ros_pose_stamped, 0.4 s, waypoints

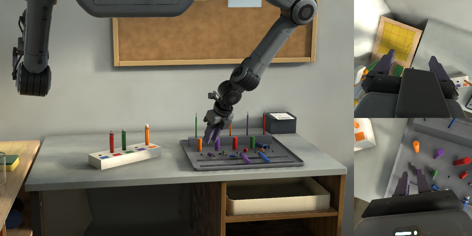R 309 -284 80, 41 23 -88, 48 -88 -1, 24. L 466 368 326, 40 18 -90, 17 -98 -12, 94. Base. Camera -1459 81 579, 96 -13 -23, -14 -99 0
right_pose: {position: {x: 0.3093, y: -0.2841, z: 0.0795}, orientation: {x: -0.940, y: -0.240, z: -0.233, w: 0.064}}
right_gripper: {position: 0.0240}
left_pose: {position: {x: 0.4660, y: 0.3681, z: 0.3262}, orientation: {x: -0.971, y: -0.071, z: -0.212, w: 0.080}}
left_gripper: {position: 0.0940}
base: {forward: 0.0000, left: 0.0000, turn_left: 0.000}

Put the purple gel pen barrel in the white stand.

right_pose: {position: {x: 0.2751, y: -0.3650, z: 0.0693}, orientation: {x: -0.995, y: -0.097, z: -0.011, w: 0.005}}
left_pose: {position: {x: 0.4662, y: 0.3681, z: 0.3262}, orientation: {x: -0.971, y: -0.070, z: -0.213, w: 0.081}}
base: {forward: 0.0000, left: 0.0001, turn_left: 0.000}
